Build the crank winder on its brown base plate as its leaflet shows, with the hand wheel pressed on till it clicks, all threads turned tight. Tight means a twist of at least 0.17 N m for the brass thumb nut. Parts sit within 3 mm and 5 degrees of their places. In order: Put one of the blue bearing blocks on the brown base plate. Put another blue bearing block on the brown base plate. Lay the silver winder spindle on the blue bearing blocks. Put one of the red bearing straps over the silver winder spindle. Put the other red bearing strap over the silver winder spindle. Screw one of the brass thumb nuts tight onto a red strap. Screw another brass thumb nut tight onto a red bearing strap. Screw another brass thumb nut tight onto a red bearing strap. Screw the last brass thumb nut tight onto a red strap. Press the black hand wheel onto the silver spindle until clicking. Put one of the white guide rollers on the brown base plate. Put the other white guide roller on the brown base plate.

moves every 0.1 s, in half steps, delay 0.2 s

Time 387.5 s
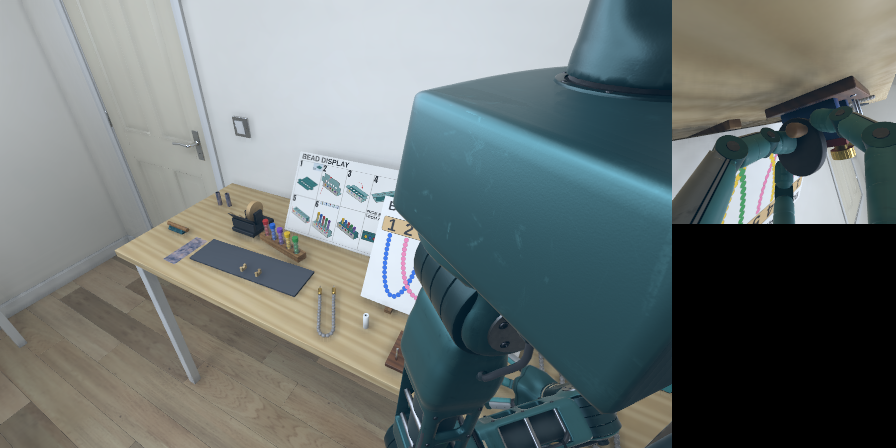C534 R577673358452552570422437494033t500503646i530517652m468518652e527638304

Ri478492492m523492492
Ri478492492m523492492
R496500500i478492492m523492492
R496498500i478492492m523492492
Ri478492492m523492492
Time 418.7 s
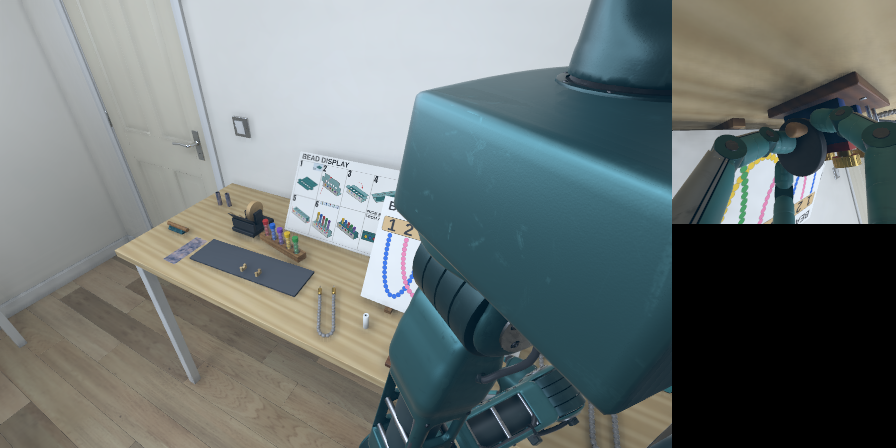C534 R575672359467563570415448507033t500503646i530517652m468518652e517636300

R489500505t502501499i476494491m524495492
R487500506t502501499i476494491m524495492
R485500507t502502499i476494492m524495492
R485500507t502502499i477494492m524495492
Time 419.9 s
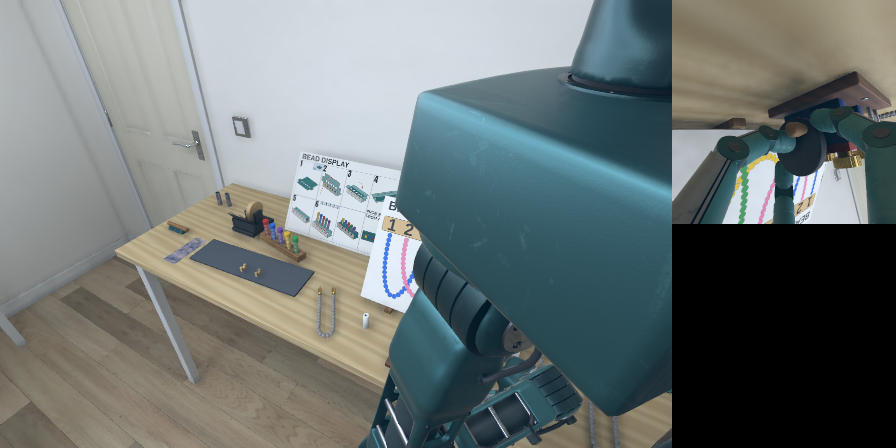C534 R575672359468564570415449508033t500502646i530517652m468518652e516636300

R498500501t502502499i477493492m524495492
R502500499t502502499i477493492m524495492
R503500498t502502499i477493492m524495492
R505500497t502502499i477493492m524495492
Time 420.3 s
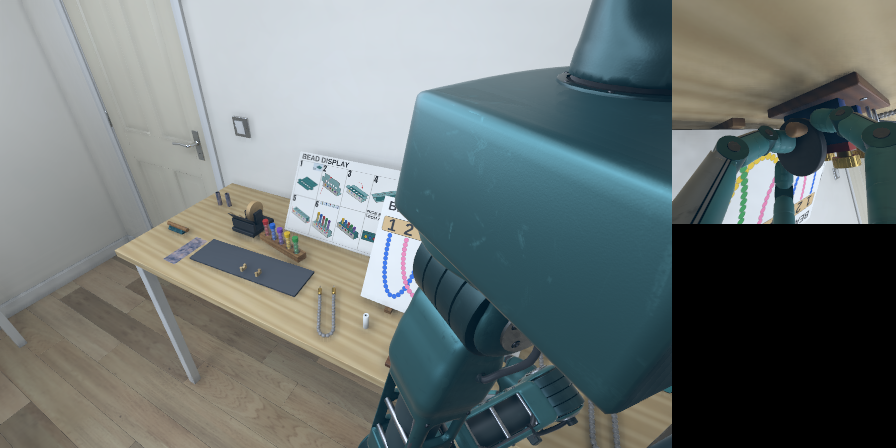C534 R575672359467563570415448507033t500502646i530518652m468518652e516636300

R507500496t502501499i477493492m524495492
R507500496t502501499i477494492m524495492
R507500496t502501499i475493491m524495492
Rt500502499i479488492m521488492
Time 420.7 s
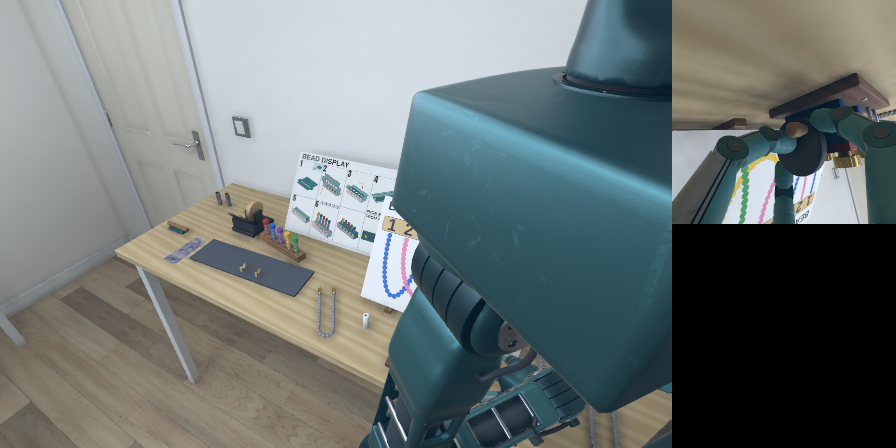C534 R576672359467563570415448507033t500503646i530518652m468518652e517636300

hold
hold
R500498500
R495498503i484491494m516491495
R490500504t500501500i494497499m505497499
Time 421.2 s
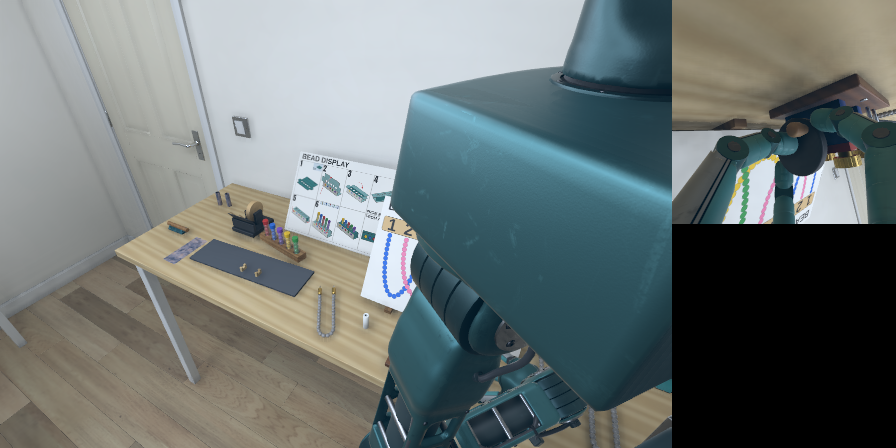C534 R576672359467563570415448507034t500505645i531518652m468518652e517636301

R490500504t500499500i501500500m499500500
Ri501501500m499501500
Rt500498500i501501500m499501500
Rt500498499i502501500m498501500
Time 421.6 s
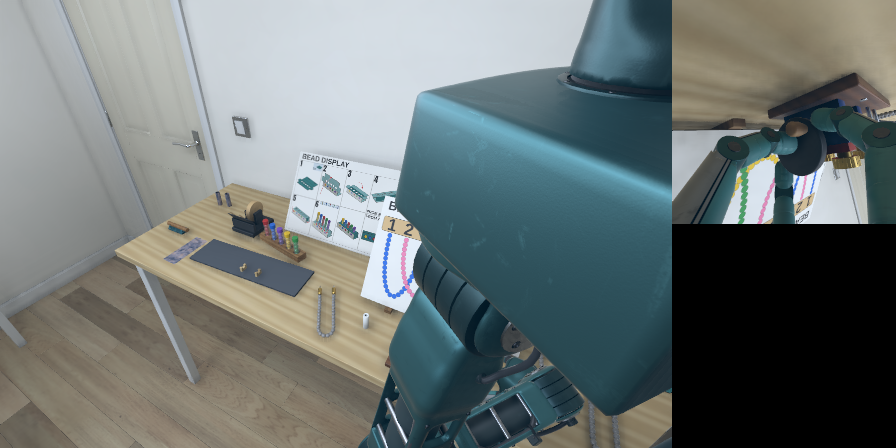C534 R575672359468563570415448507035t500504645i531518653m468519652e516636300

Rt500490502i505503500m495503500
R500500500t500477504i510506500m490506500
R507500496t500461506i513507500m487508500
R523494488t500468505i515509500m485509500
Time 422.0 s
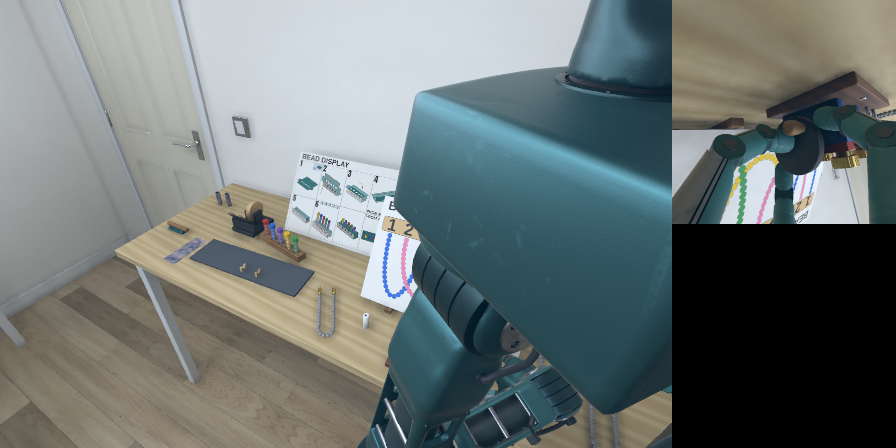C534 R574672360467563570415448507037t500500645i534520653m465520652e516636300

R534484483498496497500t500461505i496497500m504498500
R513456494494484487500t500461501i490494500m510494500
R482432513490472476500t500475499i490494500m510494500
R453426530487462468500t500495498i492495500m509495500
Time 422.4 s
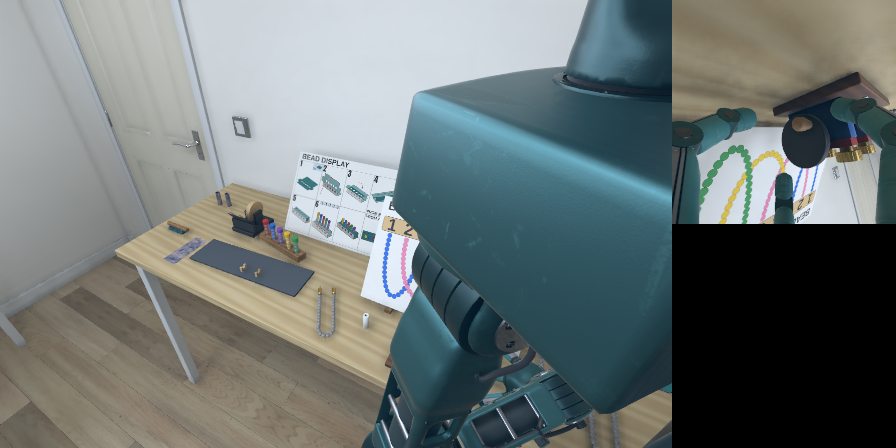C534 R578671357467564570414449506084t500459654i547527653m452528653e519637302

R435434539487456464500t500511499i490494500m510494500
R426450544487454461500t500516499i489493499m511494499
R424466545487456461500t500514499i488493499m511494499
R423480546487456464500t500512500i493496500m511494500
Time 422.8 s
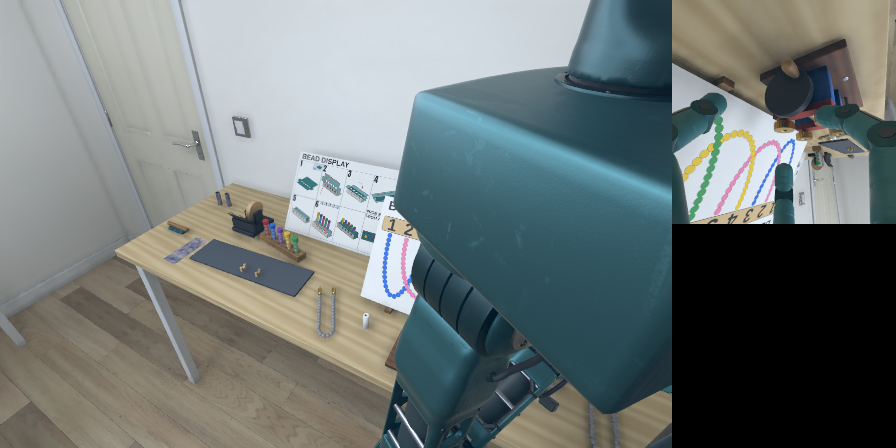C534 R571657362467577555406468488077t500439653i534519653m465520653e522637299

R423490546487454464500t500512500i495497500m504498500
R423496546487454464500t500512500i496498500m504498500
R423498546487456464500t500512500m503498500
R420500546487456464500t500512500
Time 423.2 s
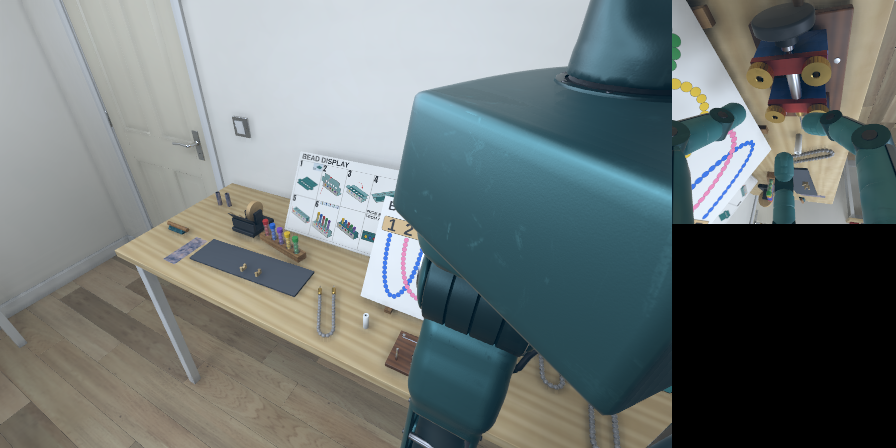C534 R557652370474589538408489463051t500454652i524514653m476514653e527637296

R420500546487454464500t500512500
R420500546485454462500t500501499i497498499m503498499
R420500546485456462500t500505498i491495496m509495496
R416500546487456464500t500504500i501500500m499500500
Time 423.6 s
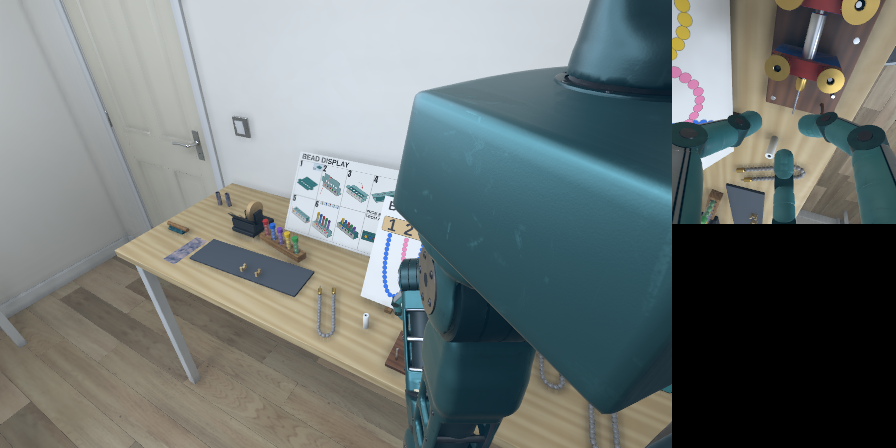C534 R539652380493598521427509432034t500471653i520512652m480512653e532638304

R414500547487456464500t500506499i496498498m504497498
R416500546487460468500t500510497i491495495m509495495
R423502543489464471500t500501501i503502502m497502502
R440512536492472476500m494504503
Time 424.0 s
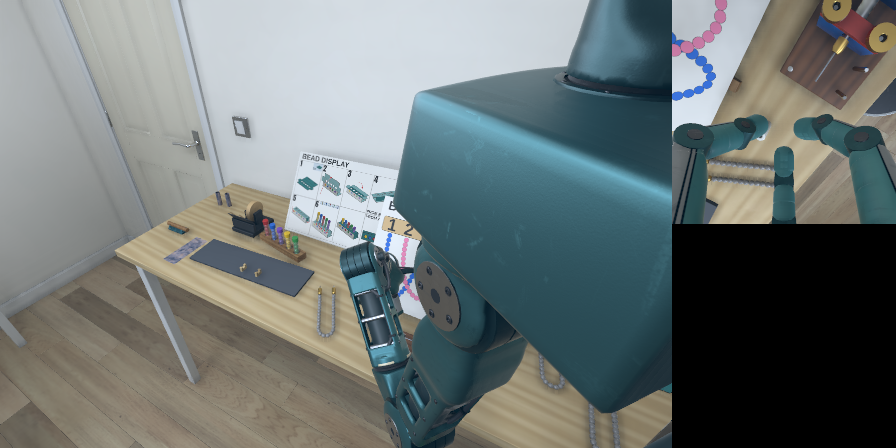C534 R525652389513598512452517414025t500475652i516509651m484509651e527637318

R455522526494478483500
R475528513497488492500i504502501
R490528504499496498500
R500518500
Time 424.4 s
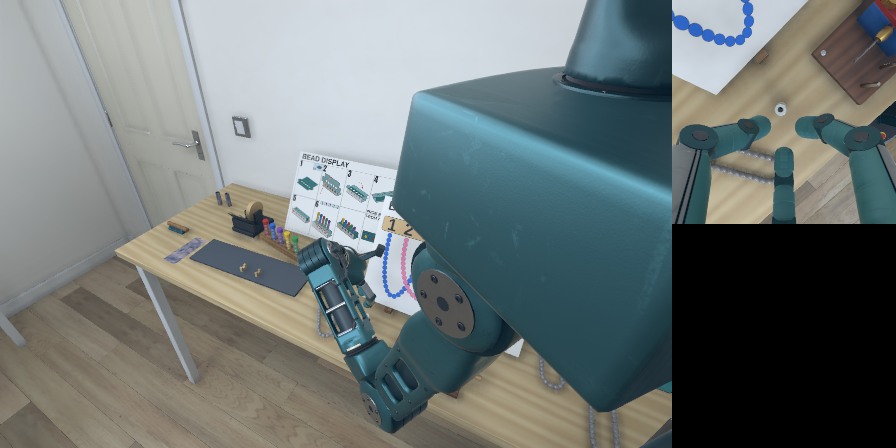C534 R510655398532594509479517404027t500477652i519511652m481511652e519634326

R502508499
hold
R500500500
hold
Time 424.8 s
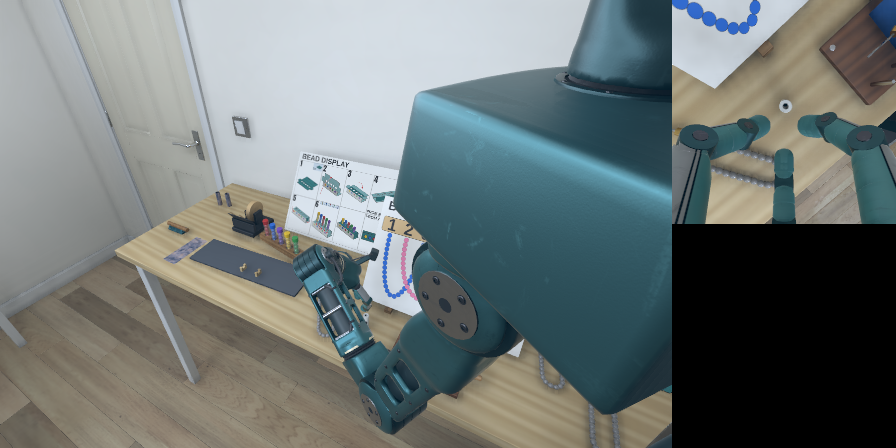C534 R509658398533594509481516403029t500477653i520511652m480511653e519634325

hold
hold
R501498502
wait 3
R507514500
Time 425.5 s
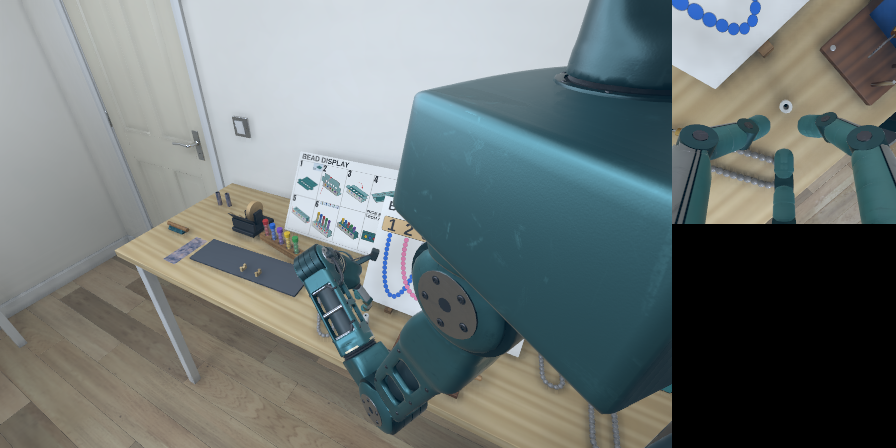C534 R509658398532594509481516403029t500477653i520512652m480511653e519634325

R513530501
R517542501502498499500
R518544503
R518542503
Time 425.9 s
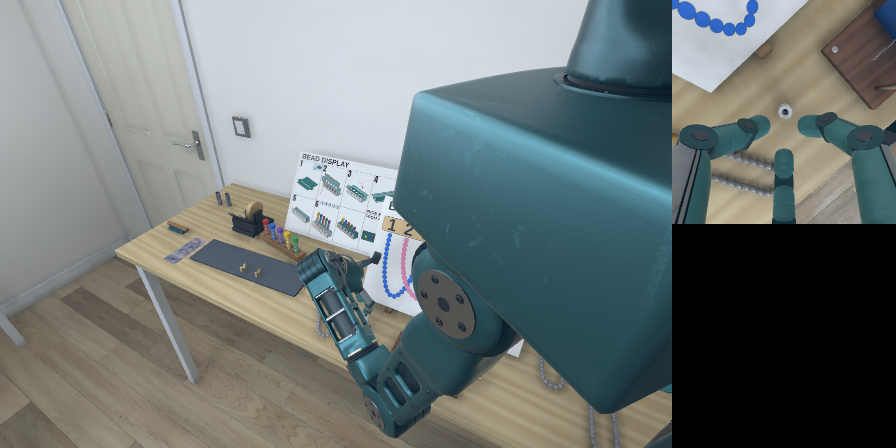C534 R511662399533594510481516403029t500477653i520512652m480511653e521635324

R514538503
R509528504
R507518503
R503510501
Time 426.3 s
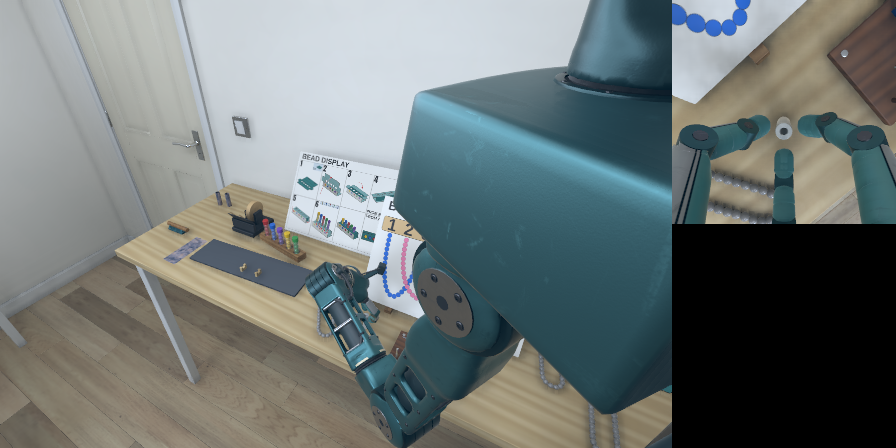C534 R514670399533594510482517403029t500477653i520512652m480511653e523636321

R502504499
hold
Rt500503500i498499500m503498500
Rt500505500i496498500m505497500
Rt500506500
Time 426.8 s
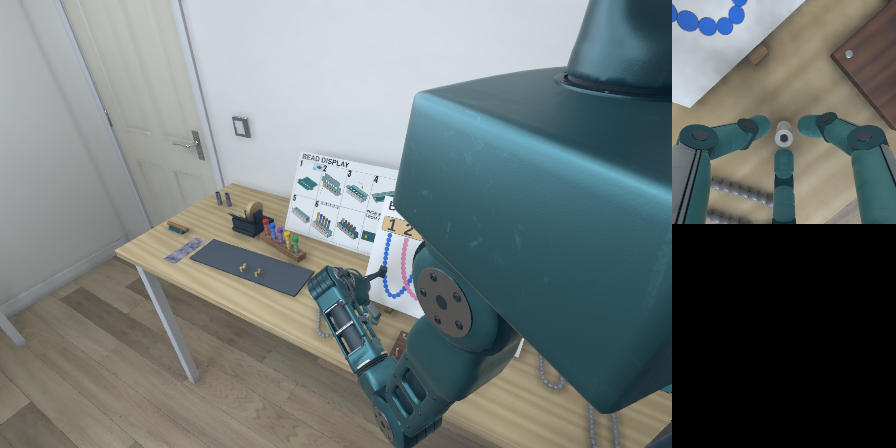C534 R515673399533594511482517403029t500477653i520512652m480511653e524636320

Rt500505500i496498500m505497500
Rt500505500i496498500m505497500
Rt500505500i496498500m505497500
Rt500505500i496497500m505497500
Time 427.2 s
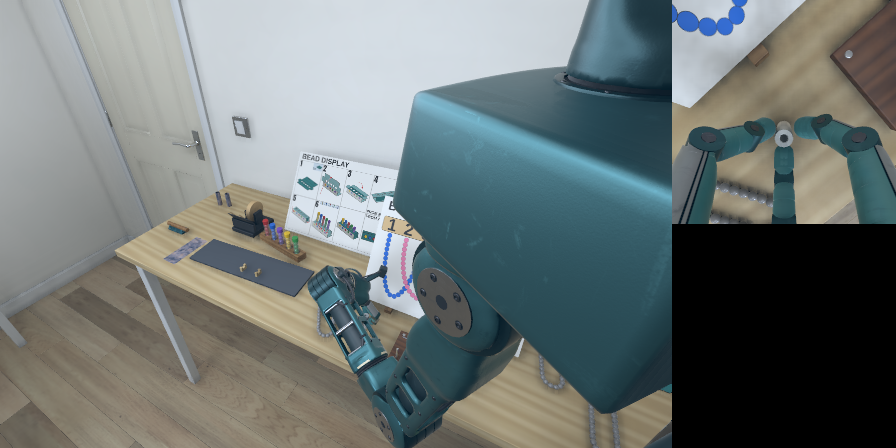C534 R515673399533594511482517403019t500483653i516509652m485509653e524636320

Rt500502499i497499499m503498499
Rt500505497i493496496m507496496
Rt500507496i491495495m509495494
hold
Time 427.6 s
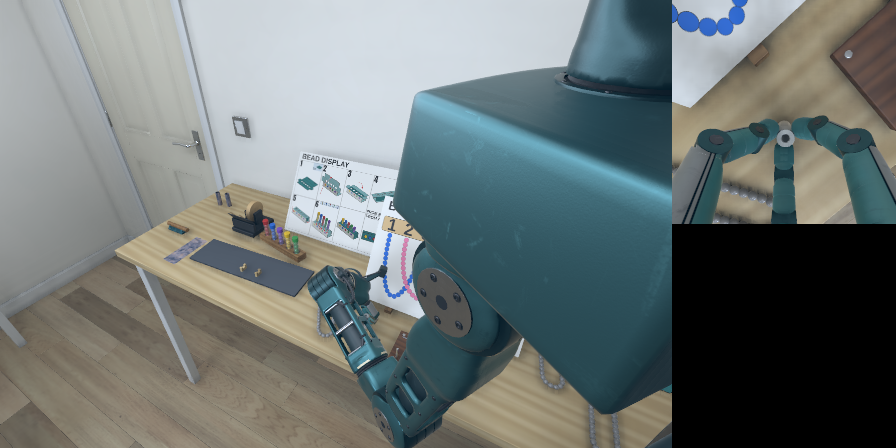C534 R515672399533594511482517403014t500486654i515508653m488507654e524636320

hold
R506478494500502500500
R514458484499504503500
R529452463499510506500
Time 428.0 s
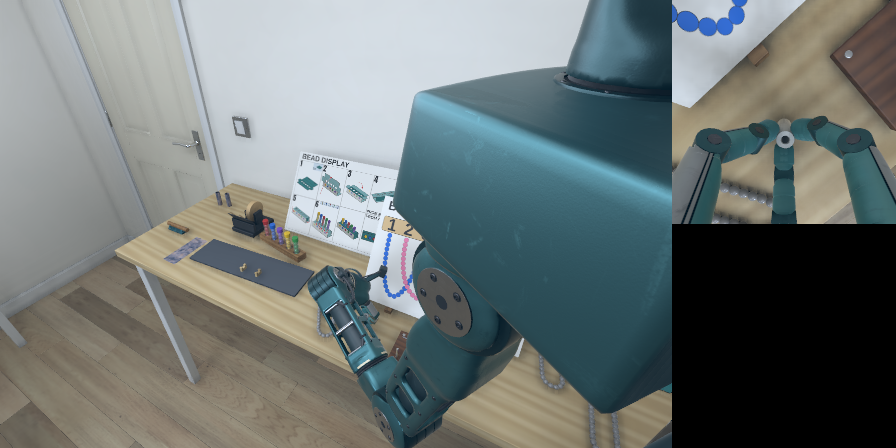C534 R515673399533594511482517403012t500486653i514508652m489507652e524636320

R545456441498518508500
R557460426496524509500
R563462420496526509500
R559468425496524509500
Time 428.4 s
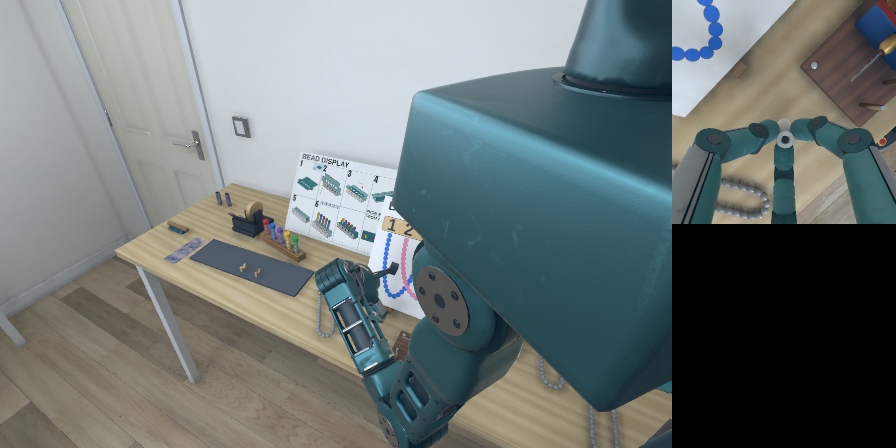C534 R520664392530595508474516405012t500486653i514508652m489507652e527637316

R552474432496522509500
R544482442497518507500
R536490452498512504500
R525502468498508501500
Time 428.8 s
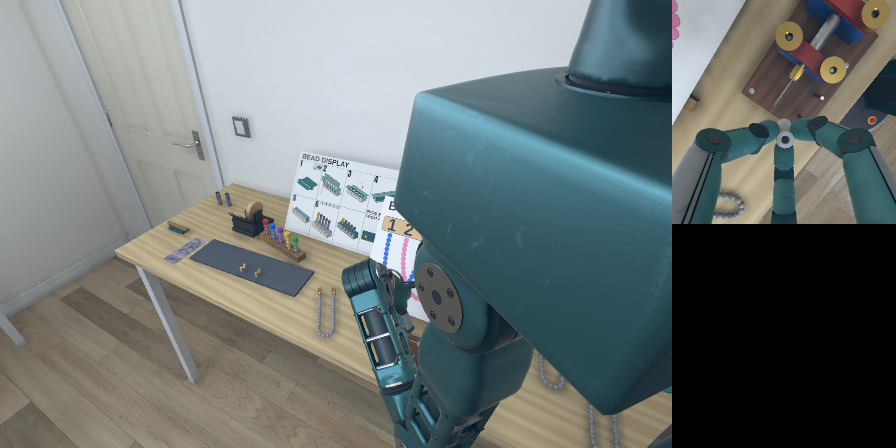C534 R531657378524597503459512409012t500486653i514508652m489507652e532638307

R516512480498504501500
hold
hold
hold
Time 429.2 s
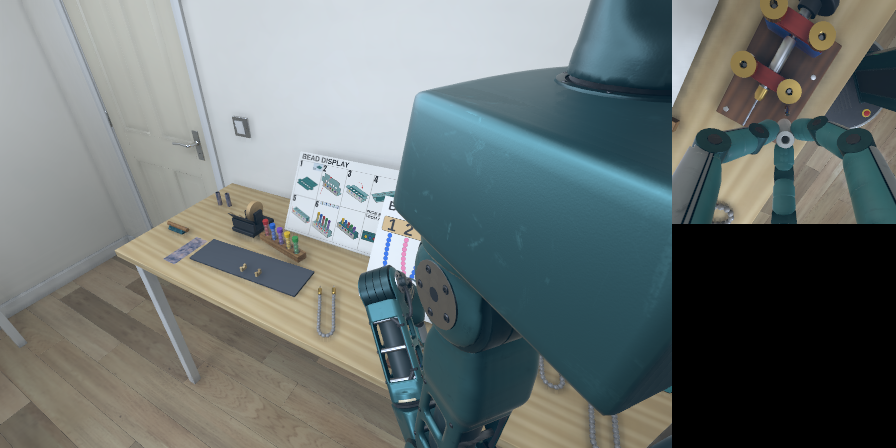C534 R537656369521598500452510413012t500486653i514508652m489507652e534638300

R500500500
R502502499499500498500
R503504498500500493500
R506506499499500487500
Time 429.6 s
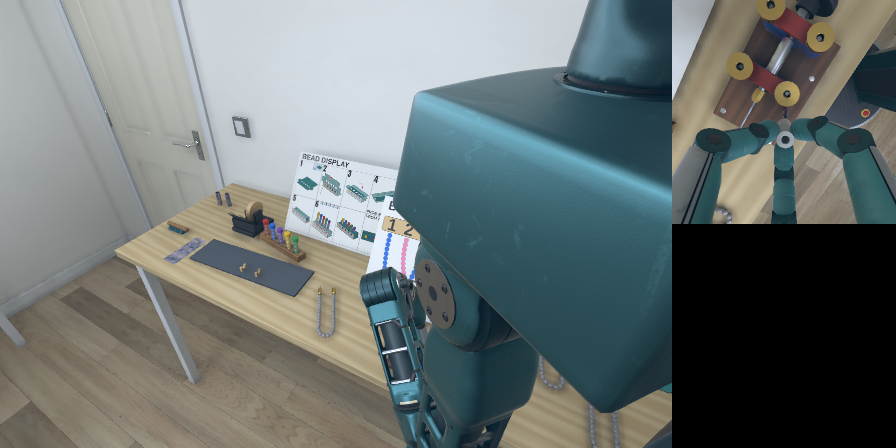C534 R538657368521598499451510413012t500486653i514508652m489507652e534638300

R504508500
R503506501500500496500
R502506499
R500504500
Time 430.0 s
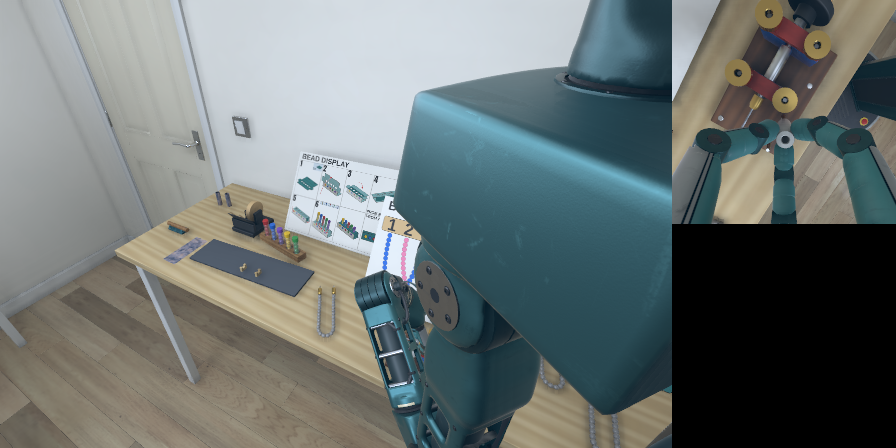C534 R539658368527596498452512413012t500486653i514508652m489507652e534638299

R500506500
R500506500
R500508500i493494495m507496496
R500510500i493494495
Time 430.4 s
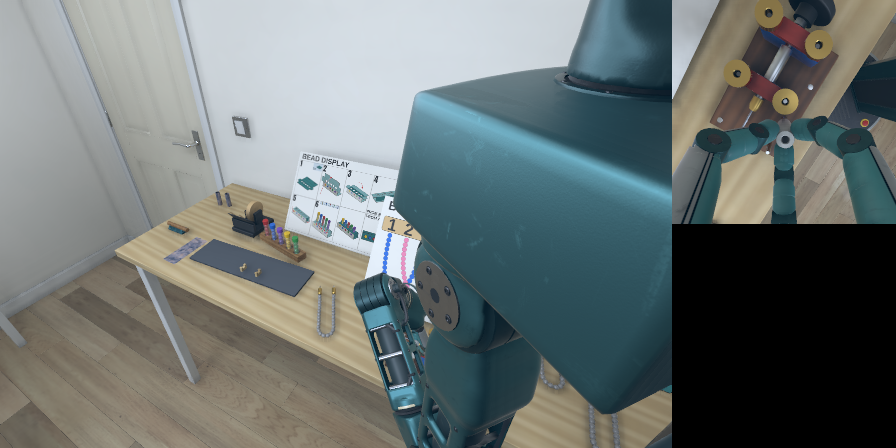C534 R539659368527596499452512413012t500486653i514508652m489507652e535638299

R500516500i493494496
R500520500i493494496
R501522497i493494496
R499524498i493494496
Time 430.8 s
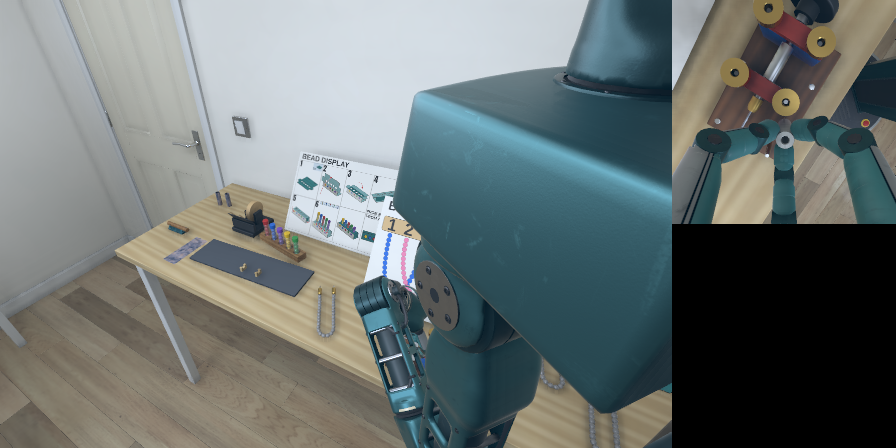C534 R539662368527596499452512413012t500486653i513508652m489507652e535637298

R500524500i493494496
R500522500i493494496
R500516500i493494496
R500512500i493494496
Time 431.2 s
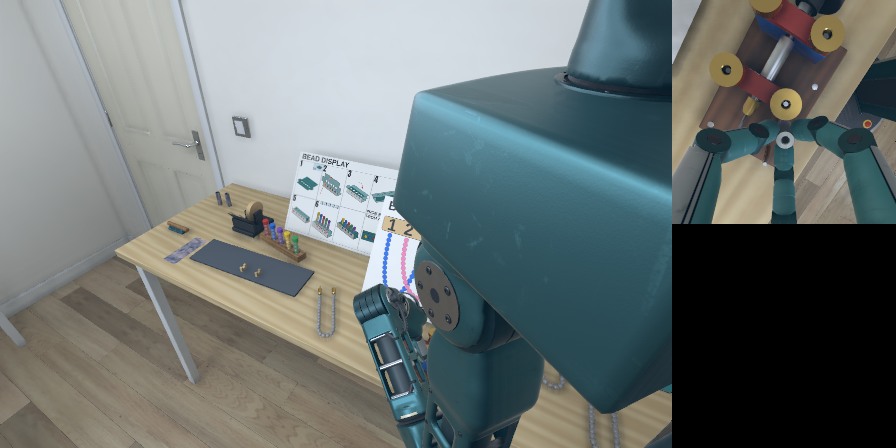C534 R539667368527596499452512413012t500486652i514508652m489507652e536637295

R500508500i493494496
R500506500i493494496
Ri493494496
Ri493494496
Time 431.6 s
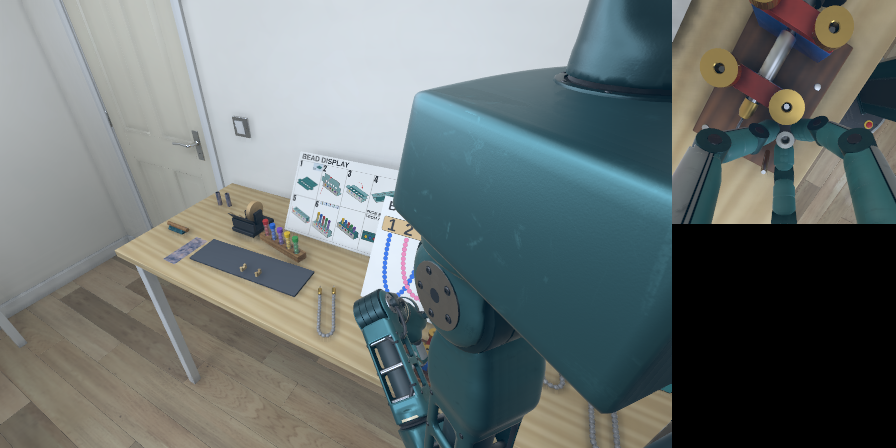C534 R539669368527596498452512413012t500486653i514508652m489507652e536637294

Ri493494496
Ri493494496
Rt500505497i495496497m505497497
Rt500502499i498498499m502499499
Rt500499500i501500500m499500500
Rt500499500i501501500m499501500
Rt500498500i502501500m498501500
Rt500498500i502501500m498501500
Rt500493500i505503500m494503500
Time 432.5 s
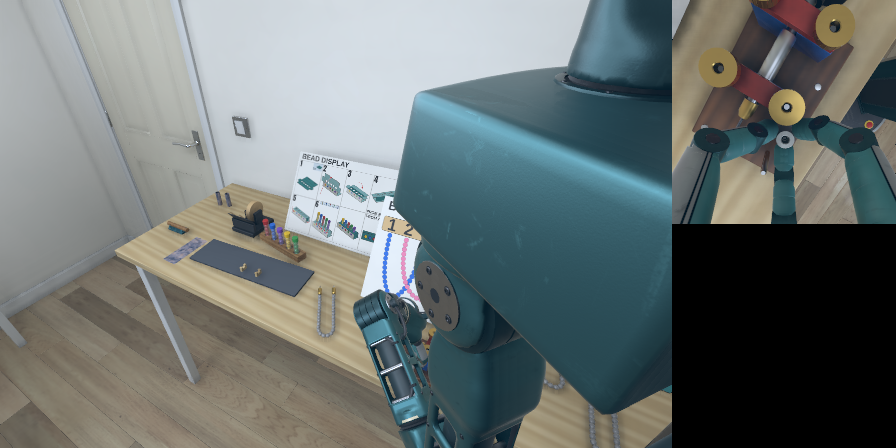C534 R539670368527596499452512413015t500485653i515509652m487507652e536637294

Rt500492500i506504500m493504500
Ri504502500
Rm496502500
hold
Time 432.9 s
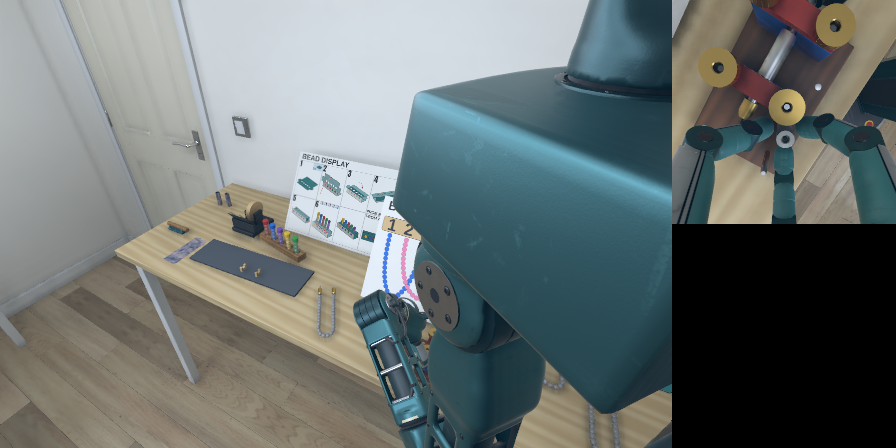C534 R539670368527596499452512413025t500479653i519511652m483510652e536637294

hold
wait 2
R500496500t500497500i503502500m497502500
R497476502503500501500t500494500i506503500m494503500
R494454509507502503500
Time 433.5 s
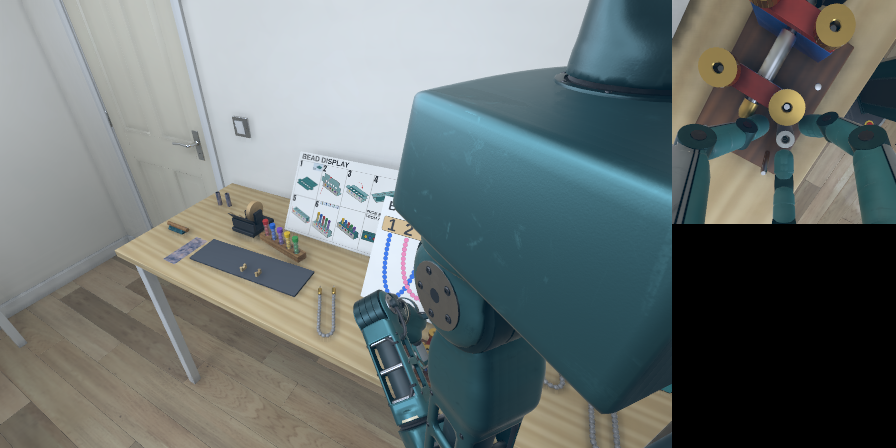C534 R539670368527596499452512413031t500476653i521512652m479512652e536637294

R502440529520504506500
R516438551537506510500
R529444565549506514500
R535450570555508515500
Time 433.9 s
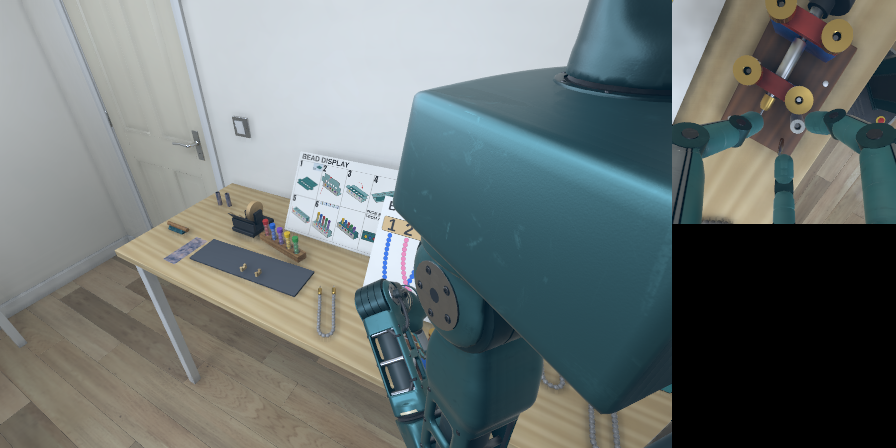C534 R539660372524597508450520416044t500470653i526515652m474515652e535637296

R535454568555508515500
R532460565551506513500
R526466557542506511500
R521474548534504509500
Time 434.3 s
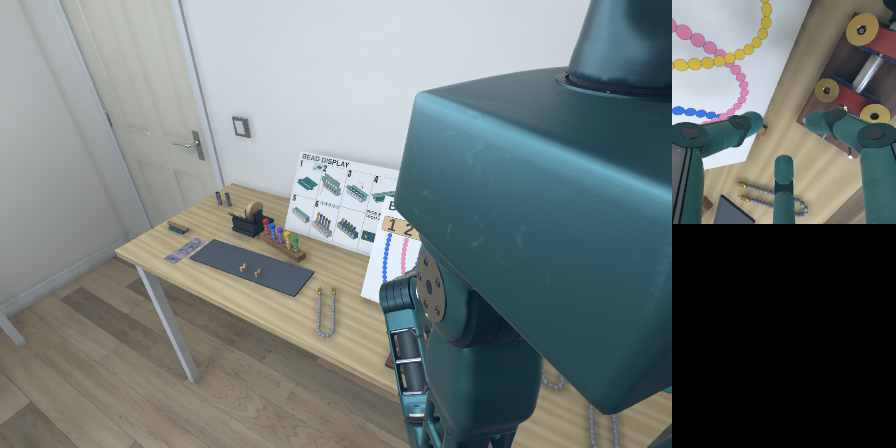C534 R546649387516589542442543431044t500470653i526515652m474515652e534637293

R517480539525504506500
R514486526517502504500
R507492515
R503496505
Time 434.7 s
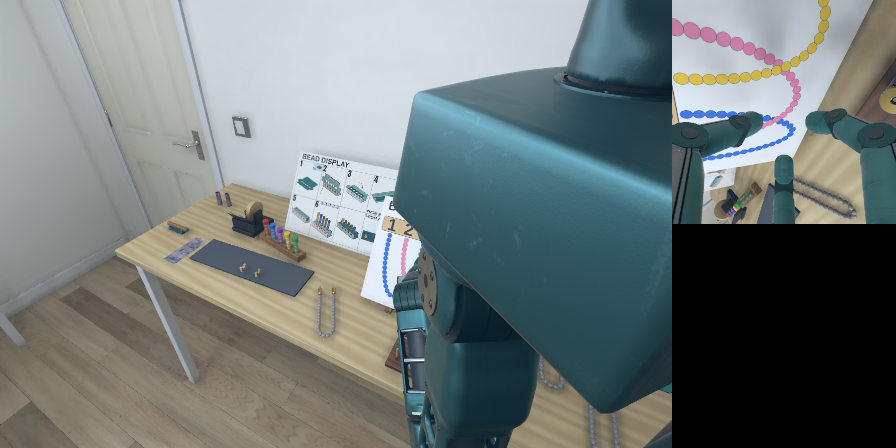C534 R550644397512579561438554443044t500470653i526515652m474515652e533637293

R500498500502500499500
R500500500
hold
hold
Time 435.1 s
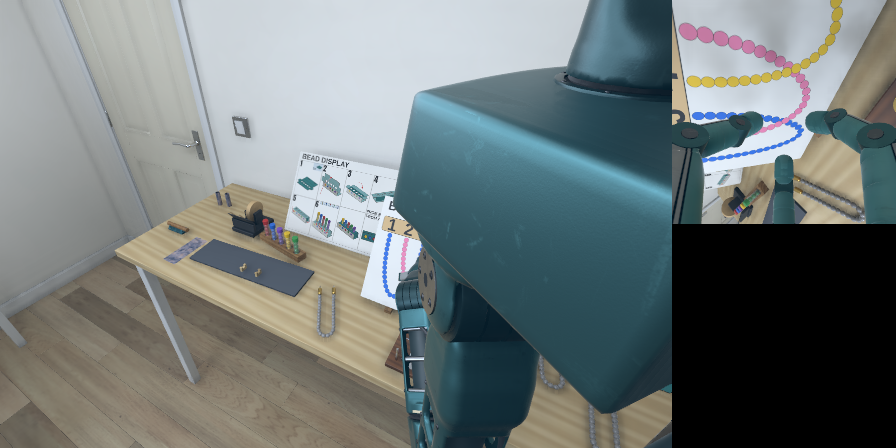C534 R551643399512577563438555444044t500470653i526515652m474515652e532637293

B502500509
B505500526
R498500501 B508500545
B510501558
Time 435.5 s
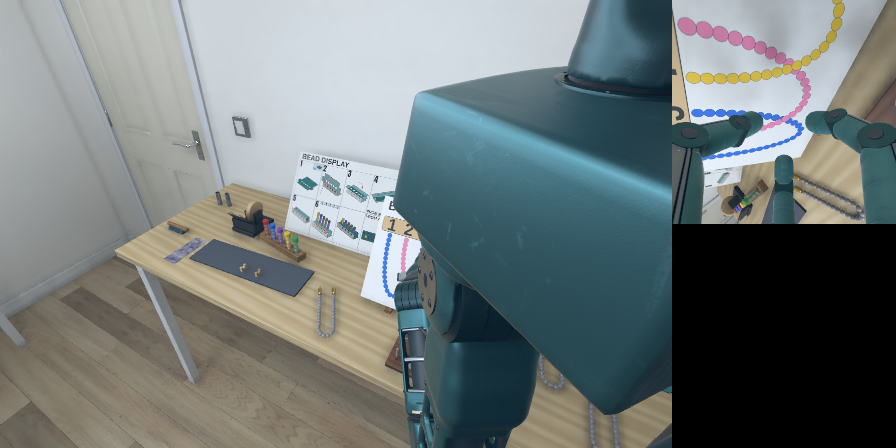C534 R549643399511577563438555444044t500470653i526515652m474515652e532637293

R496500502 B511501565
R497500499 B511501566
B511501560
B509501549
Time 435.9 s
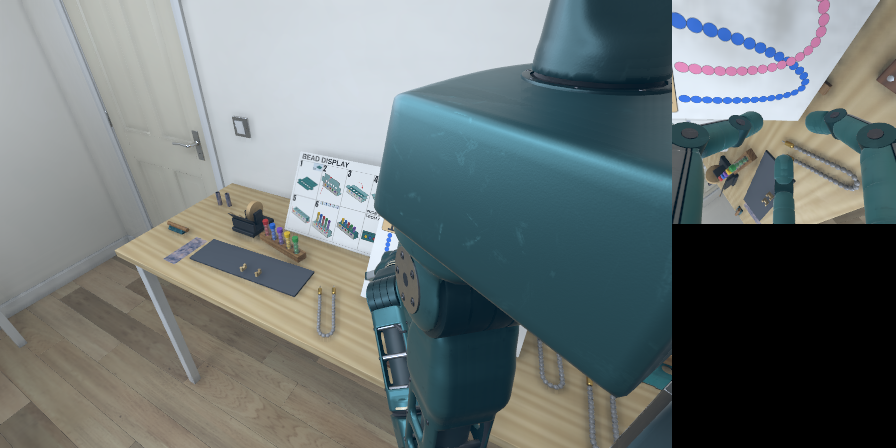C534 R528643403501577564449555434044t500470653i526515652m474515652e530637296

B506500533
hold
R504500501
hold
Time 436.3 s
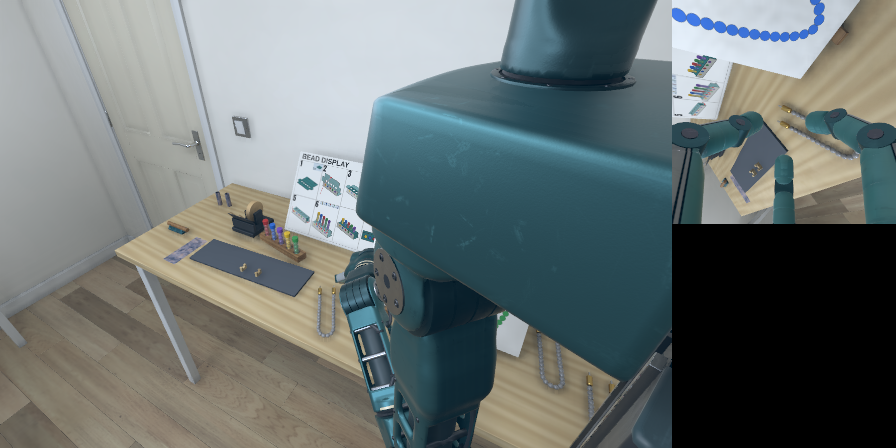C534 R511643404493577563458555428044t500470653i526515652m474515652e527637298

hold
hold
R498500500
hold
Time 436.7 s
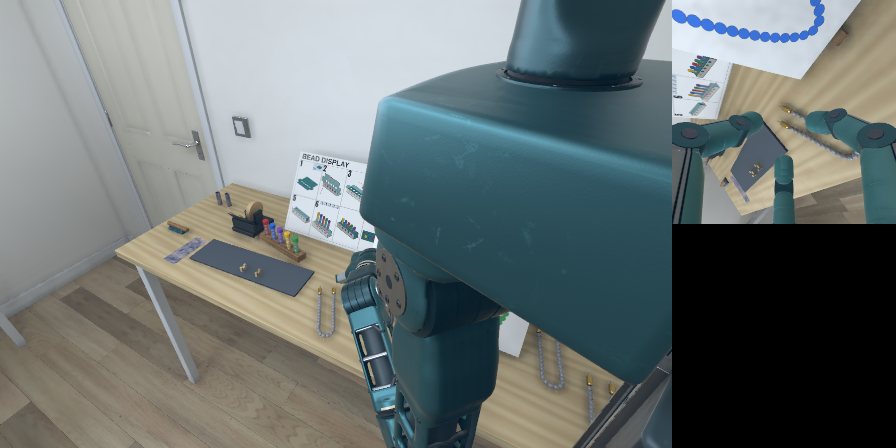C534 R512643404493577563458555428044t500470653i526515652m474515652e527637298

hold
hold
R500474500498500499500t500505500i496498500m504498500
R500446502495500497500
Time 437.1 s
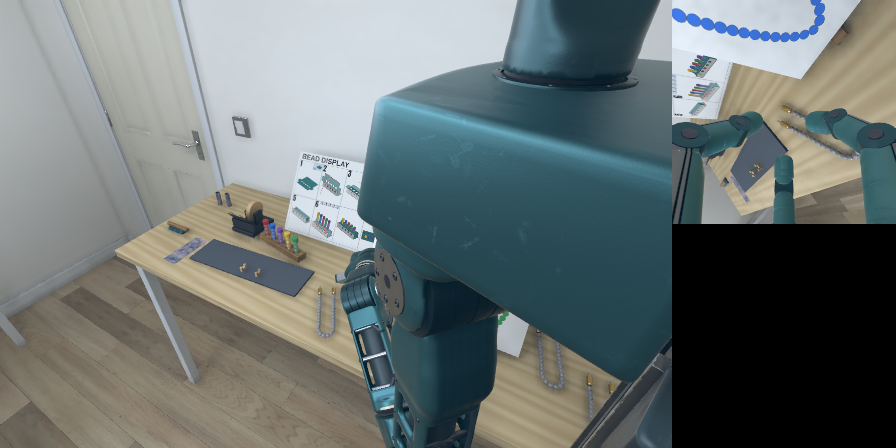C534 R512643404493577563458555428044t500470653i526515652m474515652e527637298

R499418511487498489500t500505500m504498500
R499408521476498479500t500503500i496498500m504498500
R500414549469496475500t500503499i497498499m503498499
R502430582464496472500t500501500i499500500m501499500
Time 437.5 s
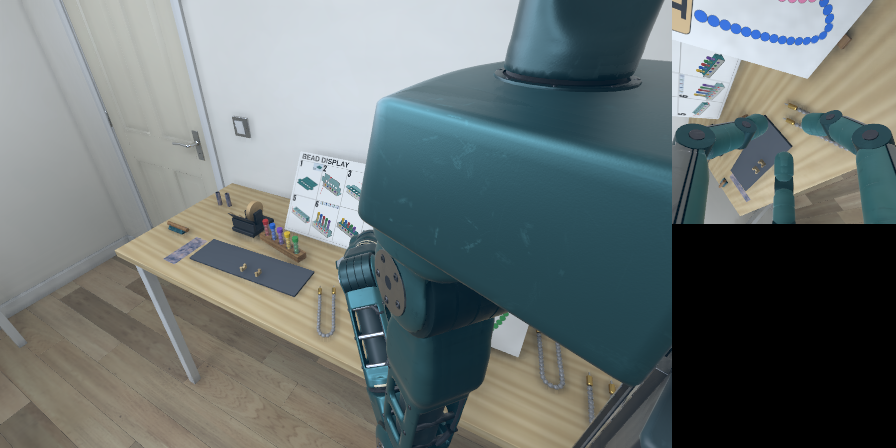C534 R512631405496581558461553425035t500475653i523513652m477513652e524638307

R507454608464496472500t500502500i499499500m502499500
R508476622466496473500t500504498i495497498m505497498
R511492625469498477500t500501500i500500501m501500500
R509500626472498478500t500498501i500500501
